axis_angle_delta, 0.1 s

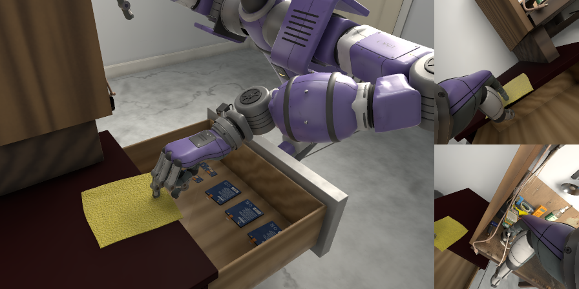R 582 7 423, 0 0 -100, 100 0 0, 96, tips 15 -12 123, 21 106 124, 4 106 125, -13 107 122. L 579 235 164, 47 -1 -88, -88 4 -47, 14, tips 15 -27 125, 15 -67 126, 6 -43 74, -10 -40 66. Camera 764 638 577, -48 -66 -57, -82 58 2

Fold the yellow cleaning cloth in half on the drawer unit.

right position: 0.0 0.0 0.0
left position: 0.3 -0.1 0.1; rotation: -0.20 0.94 -0.29 0.1; gripper: 0.4; thumb: 0.0 -0.5 0.0; index: 0.0 0.8 0.0; middle: 0.0 0.0 0.1; ring: 0.0 0.0 0.0
